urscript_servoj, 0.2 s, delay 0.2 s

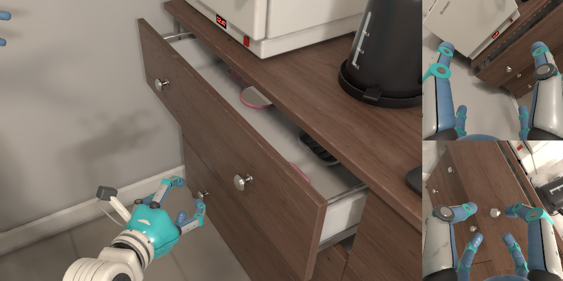R joints 53 16 -19 136 17 -80 103, 530 -41 143, 78 58 -23, 62 -78 10, 56, tips 0 -38 123, 31 0 122, 0 31 122, -31 0 122. L joints 22 95 75 138 90 -97 147, 368 377 372, 96 1 -29, 2 -100 5, 126, tips 0 73 123, 73 0 123, 0 -73 123, -73 0 123. Torso joints 93. Camera 366 -495 671, 34 69 -64, 88 -47 -3
servoj([0.9269, 0.2733, -0.3263, 2.3686, 0.3015, -1.3996, 1.7929]) # right
rq_move(143) # right
set_thumb([0.000, -0.038, 0.123]) # right
set_index([0.031, 0.000, 0.122]) # right
set_middle([0.000, 0.031, 0.122]) # right
set_ring([-0.031, 0.000, 0.122]) # right
servoj([0.3913, 1.6623, 1.3076, 2.4047, 1.5670, -1.6900, 2.5614]) # left
rq_move(0) # left
set_thumb([0.000, 0.073, 0.123]) # left
set_index([0.073, 0.000, 0.123]) # left
set_middle([0.000, -0.073, 0.123]) # left
set_ring([-0.073, 0.000, 0.123]) # left
set_torso([0.093])

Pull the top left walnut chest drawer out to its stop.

servoj([1.0088, 0.1439, -0.4673, 2.1243, -0.1101, -1.4381, 1.9185]) # right
rq_move(133) # right
set_thumb([0.000, -0.037, 0.122]) # right
set_index([0.037, 0.000, 0.123]) # right
set_middle([0.000, 0.037, 0.123]) # right
set_ring([-0.037, 0.000, 0.123]) # right
servoj([0.3921, 1.6629, 1.3086, 2.4032, 1.5676, -1.6903, 2.5605]) # left
